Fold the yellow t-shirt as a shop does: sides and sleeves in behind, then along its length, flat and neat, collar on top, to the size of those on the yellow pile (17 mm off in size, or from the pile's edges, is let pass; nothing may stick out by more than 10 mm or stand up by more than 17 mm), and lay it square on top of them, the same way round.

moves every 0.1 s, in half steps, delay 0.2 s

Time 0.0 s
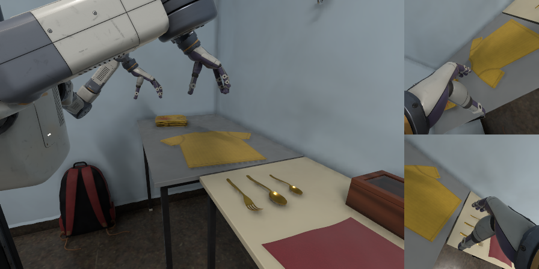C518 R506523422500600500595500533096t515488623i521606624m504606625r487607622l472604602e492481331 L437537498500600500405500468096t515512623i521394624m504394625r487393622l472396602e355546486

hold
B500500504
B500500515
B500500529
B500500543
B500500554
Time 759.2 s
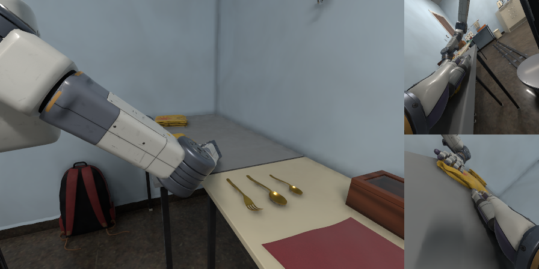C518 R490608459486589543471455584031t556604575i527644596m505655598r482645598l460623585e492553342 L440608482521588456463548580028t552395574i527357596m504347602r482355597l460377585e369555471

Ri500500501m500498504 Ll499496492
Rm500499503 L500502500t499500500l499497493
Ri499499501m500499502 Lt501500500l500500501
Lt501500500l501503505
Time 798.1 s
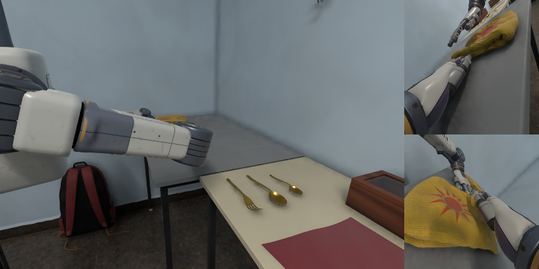C518 R472596488490589545483453587029t555604574i527643597m504653602r482644597l460623585e494549366 L449607523532593481420537548029t555396574i527356597m504347602r482355598l460377585e371561482

R499516502
R500522500
R501522498
R501520498
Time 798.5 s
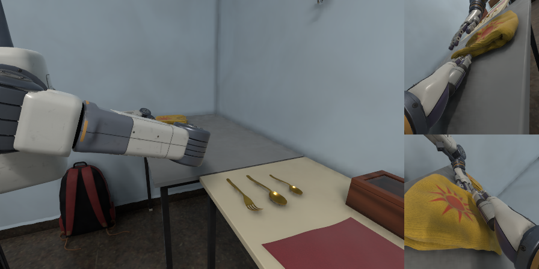C518 R472599488491589545483454587029t555604574i527643597m504653602r482644597l460623585e492550367 L449607523532593481420537548029t555396574i527356597m504347602r482355598l460377585e371561482

R502520497
R502518497
R504518495
R504516495
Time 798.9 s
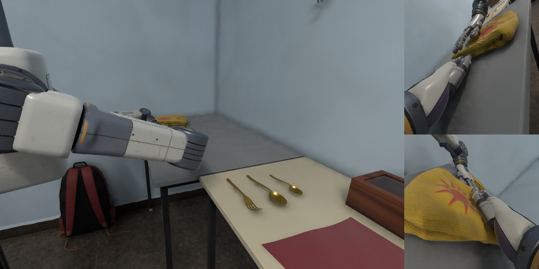C518 R472603488491589545483454587029t555604574i527643597m504653602r482644597l460623585e491553366 L449607523532593481420537548029t555396574i527356597m504347602r482355598l460377585e371561482

R504514495
R501512496
R500510497
R501510498
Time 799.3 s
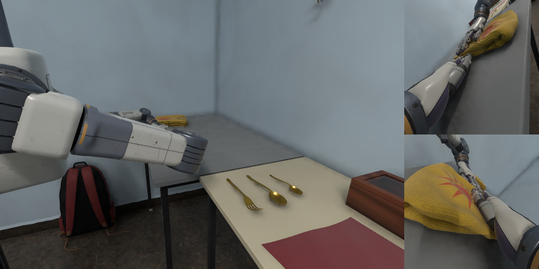C518 R473606487491589545483454587029t555604574i527643597m504653602r482644597l460623585e491554366 L449607523532593481420537548029t555396574i527357597m504347602r482355598l460377585e371561482

R501508498
R501508498
R501508498i500500501m501500500
hold
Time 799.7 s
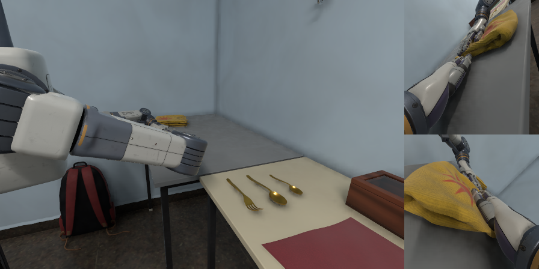C518 R473607487491589545483454587029t555604574i527643597m504654602r482644597l460623585e490555365 L449607523532593481420537548029t555396574i527357597m504347602r482355598l460377585e371561482

R500506500t501500501i500500501
Rm500499501
Li500500499
Rt498501501
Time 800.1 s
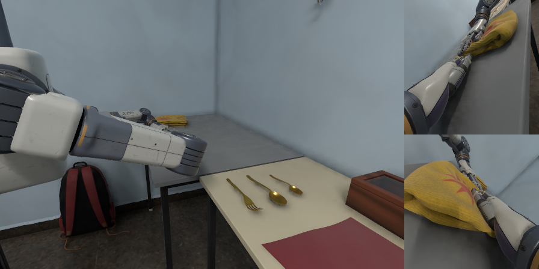C518 R473607487491589545483454587030t556604574i527643597m505654601r482644597l460623585e490555366 L449607523532593481420537548029t555396574i527357597m504347602r482355598l460377585e371561482

Rt496502500
Rt499500500m500499502
hold
Rt502499500m500498502 Li501499499
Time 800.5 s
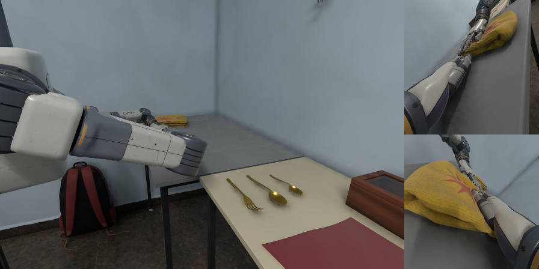C518 R473607487491589545483454587029t554605574i527643597m504654601r482644597l460623585e490555366 L449607523532593481420537548029t555396574i526357597m504347602r482355598l460377585e371561482

Rm500499500
hold
Rm500499501
Rm500498502
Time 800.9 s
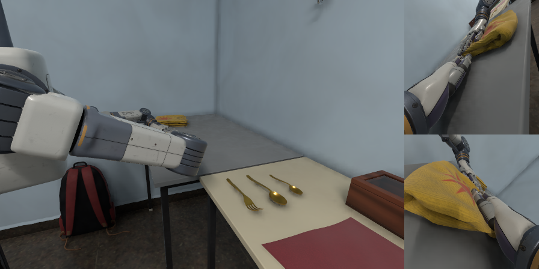C518 R473607487491589545483454587030t555604574i527643597m504654601r482644597l460623585e490555366 L449607523532593481420537548029t555396574i527357596m504347602r482355598l460377585e371561482

hold
hold
Ri499500500 Li500499500
hold
Rm500499502
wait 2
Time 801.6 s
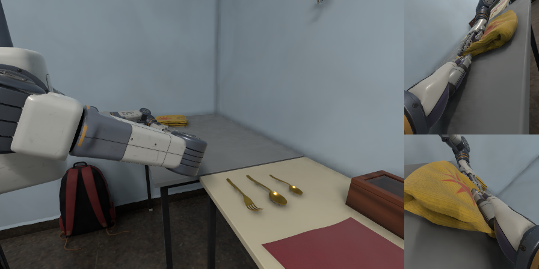C518 R473607487491589545483454587030t555604574i526644597m504653602r482644597l460623585e490555366 L449607523532593481420537548029t555396574i527356597m504347602r482355598l460377585e371561482

hold
Ri501500500
Li501500499
Li501500498
Ri500499500
hold
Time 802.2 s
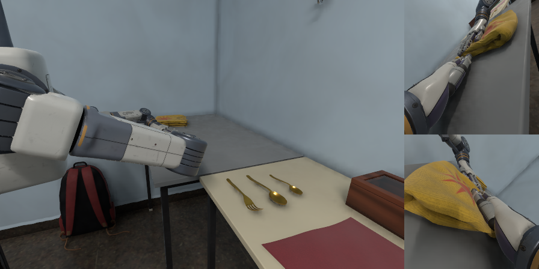C518 R473607487491589545483454587030t555604574i527644597m504653602r482644597l460623585e490555365 L449607523532593481420537548029t555396574i527357597m504347602r482355598l460377585e371561482

Li500499499
Li500500501
Rt499500500
Ri500500501 Li500499500
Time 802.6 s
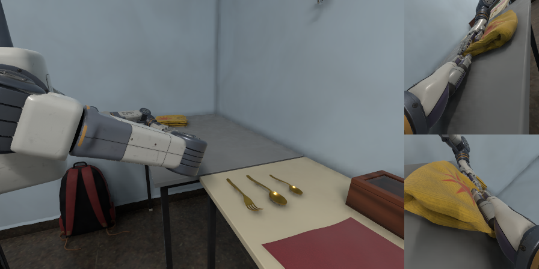C518 R473607487491589545483454587030t555604574i527643596m504653602r482644597l460623585e490555366 L449607523532593481420537548029t555396574i527357596m504347602r482355598l460377585e371561482

hold
Rt499500500m500499501
hold
Rt499501500
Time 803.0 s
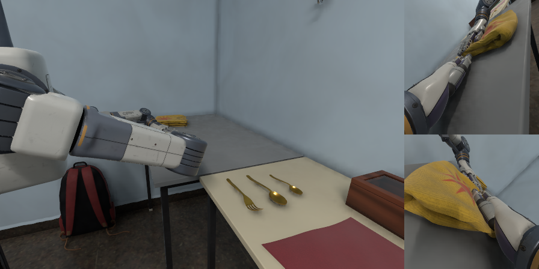C518 R473607487491589545483454587029t553604574i527644597m504653602r482644597l460623585e490555366 L449607523532593481420537548029t555396574i527356597m504347602r482355598l460377585e371561482

Rt498501500
Li501500500
hold
hold
Li500500499
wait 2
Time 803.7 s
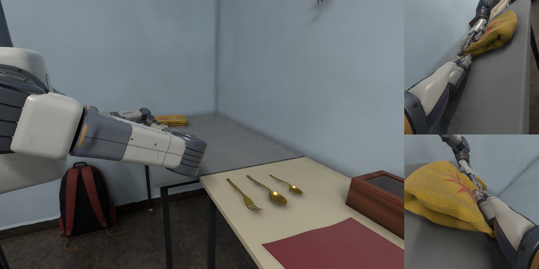C518 R473607487491589545483454587028t551605574i527643597m504653602r482644597l460623585e490555365 L449607523532593481420537548029t555396574i527356597m504347602r482355598l460377585e371561482

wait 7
Rt500499500
Li500499500
hold
hold
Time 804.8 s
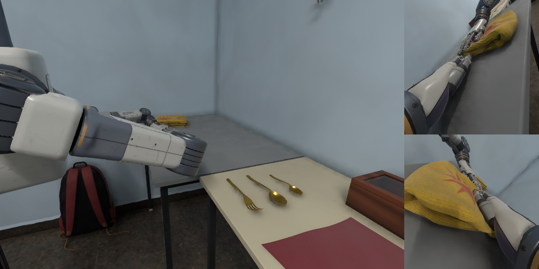C518 R473607487491589545483454587028t551605574i527643597m504653602r482644597l460623585e490555365 L449607523532593481420537548029t555396574i527357596m504347602r482355598l460377585e371561482

hold
Li501500500
hold
Li501500499
hold
Rm500498501
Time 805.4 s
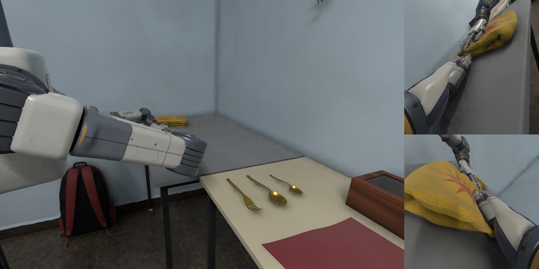C518 R473607487491589545483454587029t550605574i527643597m504653602r482644597l460623585e490555365 L449607523532593481420537548029t555396574i527357597m504347602r482355598l460377585e371561482

hold
hold
Rm500499501
Ri499500500m500499502
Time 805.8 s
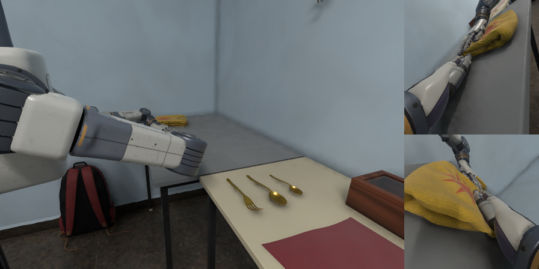C518 R473607487491589545483454587029t550605574i527643597m504653602r482644597l460623585e490555366 L449607523532593481420537548029t555396574i527357597m504347602r482355598l460377585e371561482

Li500499499
hold
Rm500499501
Ri500499500
hold
Li500500501
hold
